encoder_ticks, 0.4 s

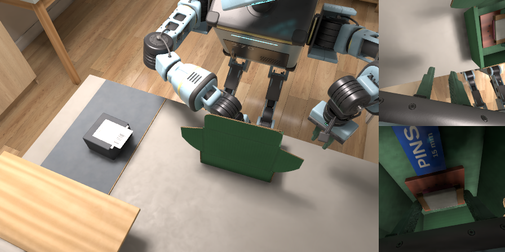R joints 133 7 -98 78 -70 63 -25, 541 98 41, -2 40 -91, -100 -4 1, 79. L joints 153 52 -100 99 110 -100 20, 508 294 163, -1 -1 -100, -45 -89 1, 28. Torso joints 295. Base. Camera 1071 152 941, -51 -25 -83, -38 92 -5
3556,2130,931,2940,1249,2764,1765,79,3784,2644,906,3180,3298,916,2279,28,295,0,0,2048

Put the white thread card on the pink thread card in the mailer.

3555,2130,929,2939,1248,2762,1763,94,3784,2644,906,3180,3298,916,2279,28,295,0,0,2048
